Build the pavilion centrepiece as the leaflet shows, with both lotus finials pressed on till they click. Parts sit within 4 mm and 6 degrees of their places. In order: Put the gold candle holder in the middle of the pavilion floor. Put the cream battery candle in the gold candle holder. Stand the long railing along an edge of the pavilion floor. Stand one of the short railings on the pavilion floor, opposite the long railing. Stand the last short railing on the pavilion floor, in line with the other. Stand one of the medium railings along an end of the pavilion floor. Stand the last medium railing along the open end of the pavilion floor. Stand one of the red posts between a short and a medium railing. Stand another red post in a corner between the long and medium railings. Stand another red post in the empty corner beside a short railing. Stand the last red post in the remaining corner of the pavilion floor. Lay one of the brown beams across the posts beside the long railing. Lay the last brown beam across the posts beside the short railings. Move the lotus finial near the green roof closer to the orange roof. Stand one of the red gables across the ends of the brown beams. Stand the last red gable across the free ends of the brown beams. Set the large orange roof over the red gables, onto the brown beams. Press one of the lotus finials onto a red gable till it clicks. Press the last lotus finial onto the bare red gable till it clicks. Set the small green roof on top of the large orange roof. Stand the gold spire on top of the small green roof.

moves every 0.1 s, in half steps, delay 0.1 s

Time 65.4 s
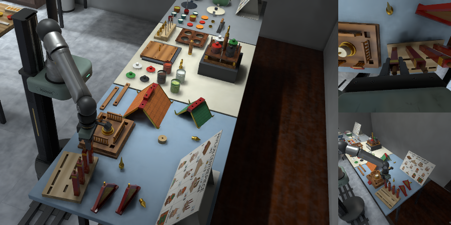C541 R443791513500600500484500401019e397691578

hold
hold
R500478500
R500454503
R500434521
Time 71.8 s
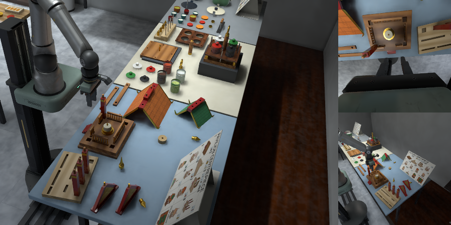C541 R439767554500600500471500404034e382662609

B501468500
B500483500
hold
hold
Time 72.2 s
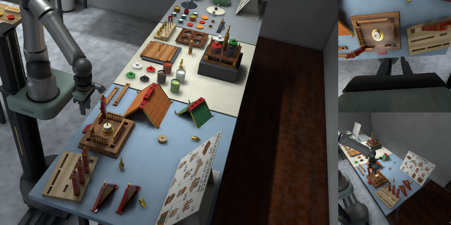C541 R435767543500600500471500404034e377662595

hold
hold
hold
hold
R501502480500498500500
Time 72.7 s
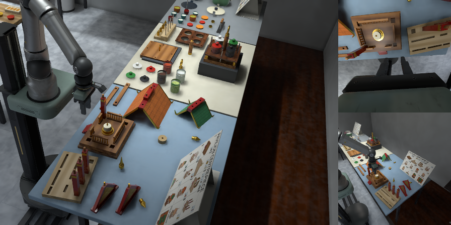C541 R436767544500600500471500404034e378662596

R505504457500496500500
R508506431500494500500
R509508416500494500500
R508510407500492500500
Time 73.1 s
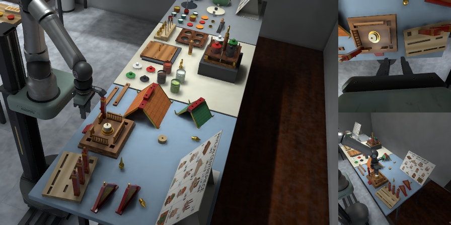C541 R437768535500600500473500404034e379664588

R510510404498492499500
R510508404498492499500
R510508404500492500500
R510514411500492500500
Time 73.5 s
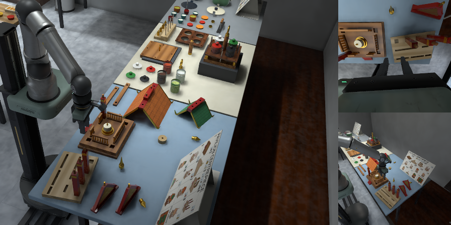C541 R439770514500600500479500402034e382669570

R508518426498494499500
R505522454498496499500
R503526481e501516474
R501518496
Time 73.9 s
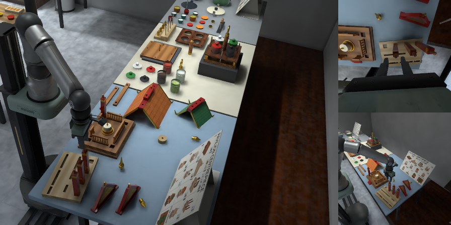C541 R440774498500600501484501401034e385676558

hold
hold
hold
hold
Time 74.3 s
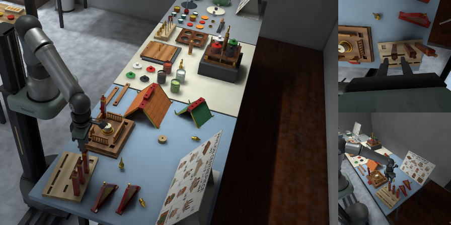C541 R441776498500600500484500401034e384677556

hold
hold
R502500501
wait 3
R500518500
R500538500
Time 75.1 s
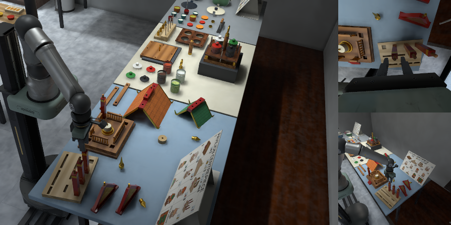C541 R441776498500600500484500401034e384677556

R500552500
R500556500
R500548500
R500532500
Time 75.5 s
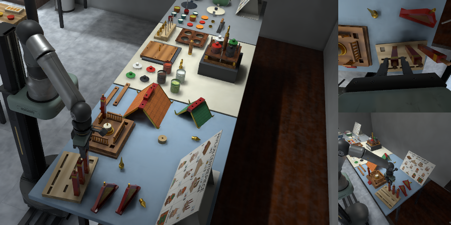C541 R441788498500600500484500401034e386680552

R499518502
R500510500
hold
hold
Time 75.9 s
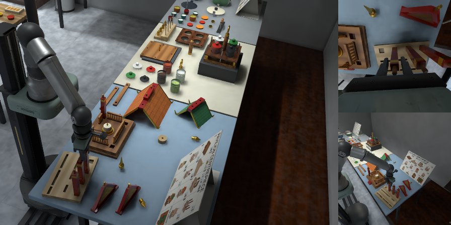C541 R441791498500600500484500401034e387682550

R500500500500500500466
hold
hold
hold
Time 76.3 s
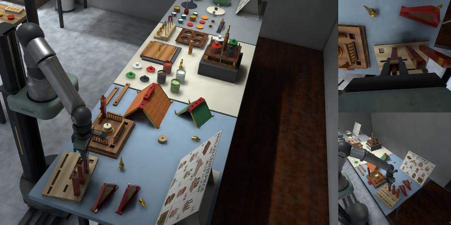C541 R441791498500600500484500401019e387682550

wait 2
R500476500
R502452504
R514438527
R526438553500502500500
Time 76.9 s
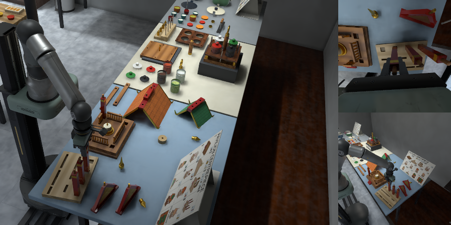C541 R441785499500600500484500401019e386680552

R536444575499504502500
R541454585500504500500
R544460590502504501500
R544460590502506501500e501478548
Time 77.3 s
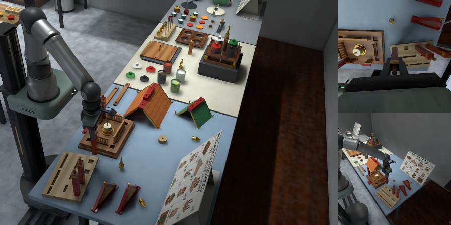C541 R449773515500600499481500402019e387673565

R544462590
R542466590501504498500
R545466593501506498500
R546466594500506500500
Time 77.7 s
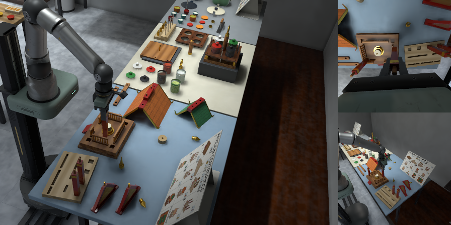C541 R459765536500600500477500403019e388668576

R546468591
R546468591500504500500
R545468593502506501500
R544470590
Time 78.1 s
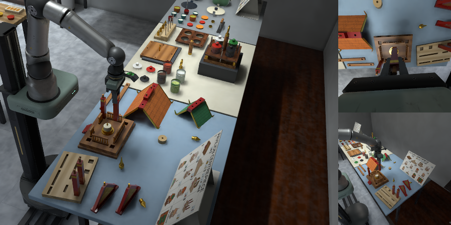C541 R469758556500600499474499404019e389666584

R543484586501504498500
R538506576501504498500
R522548545
R508586515e530516468
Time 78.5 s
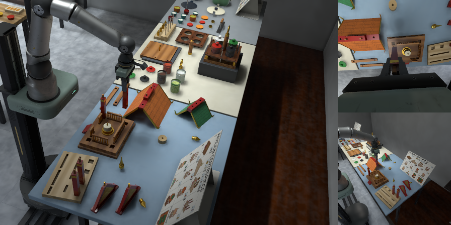C541 R477757574500600500471500404019e393666587

R500600500e534520460
R498592499
R499570502
R500546500
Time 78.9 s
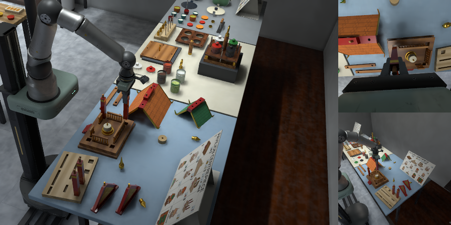C541 R477777575500600500471500404019e400670580

R498522499
hold
hold
R500500500
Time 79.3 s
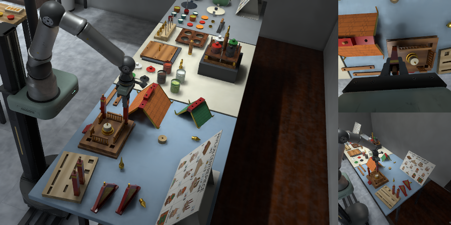C541 R477781574500600500471500404019e403672579

hold
R500508500
R501516498498502499500
R503522500
R500524500
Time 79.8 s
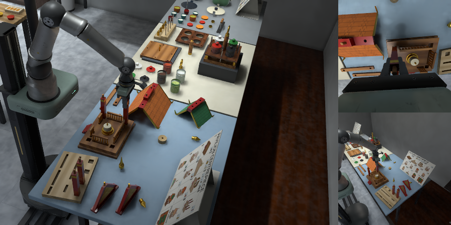C541 R477783574501600500471500404019e403672578

R500526500
R500526500
R500516500
hold
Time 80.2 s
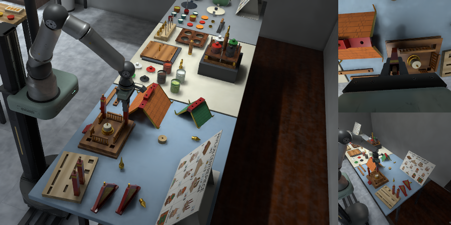C541 R477789574501600500470500405019e406674577

hold
R500502500500500500515
hold
R500502500
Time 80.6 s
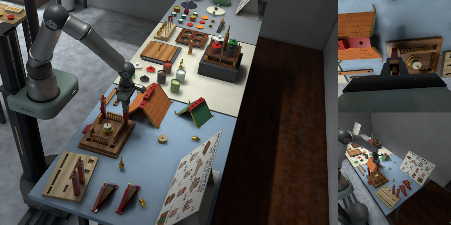C541 R477789574501600500470500405033e406674577

hold
R500488500
R500466500
R500438500
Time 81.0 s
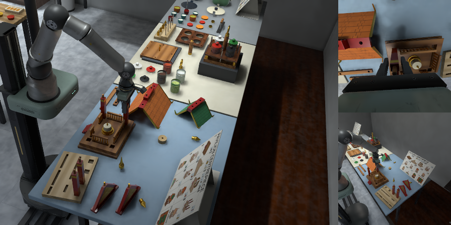C541 R477789574501600500470500405034e406674577

R500416500
R496414492500504500500
R489426475500510500500
R479450453502520501500
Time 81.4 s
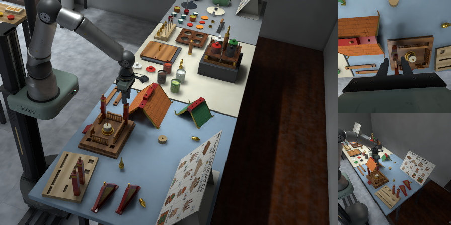C541 R477772574501600499469500405034e398669583

R472480434502530501500
R467500425500534500500e485500484
R467506422500534500500
R465506421500536500500
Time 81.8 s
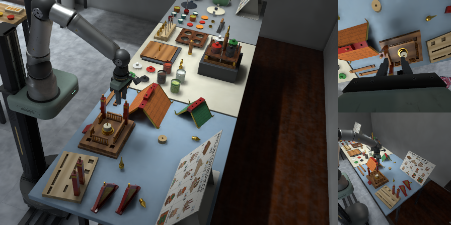C541 R472766561501600500451500413034e393667583

R467506422499536502500
R467506422499536502500
R467506422500534500500
R465506421500534500500
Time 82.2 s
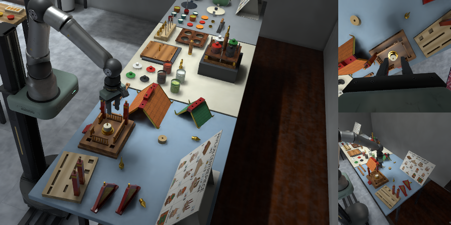C541 R464767543500600500429500430034e391668579

R465506423500536500500
R465506423500536500500
R467504422500534500500
R467504422500534500500
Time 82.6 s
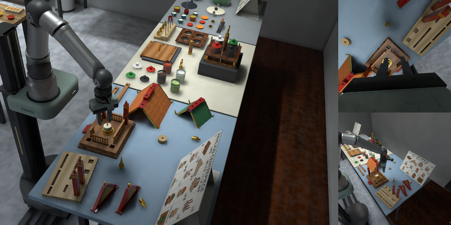C541 R457769526500600500413500451034e391670574

R467506422499536502500
R467506422499536502500
R467506422500534500500e497518461
R465504421500534500500e495520459
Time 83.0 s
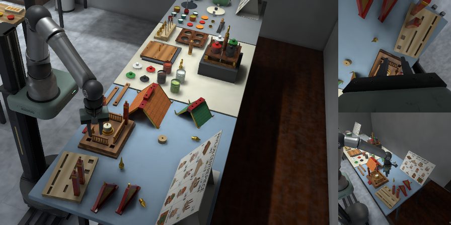C541 R449770509500600500403500476034e391673567

R465504421500536500500e498520462
R467508425500534500500e501522462
R467512428500534500500e501524462
R474518441498526499500
